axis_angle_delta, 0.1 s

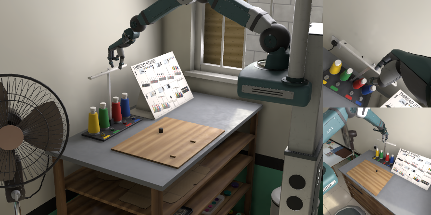R 798 -39 319, 3 2 -100, 99 -10 2, 16, tips 15 25 125, 15 68 126, 6 44 74. Base. Camera -328 1674 846, 43 -84 -34, -89 -46 0

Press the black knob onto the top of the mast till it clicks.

position: -4.4 -0.7 -2.8; rotation: -0.45 0.89 0.00 1.1; gripper: 1.6; thumb: 0.0 0.0 0.0; index: 0.0 0.0 0.0; middle: 0.0 0.0 0.0
base: 0.0 0.0 0.0
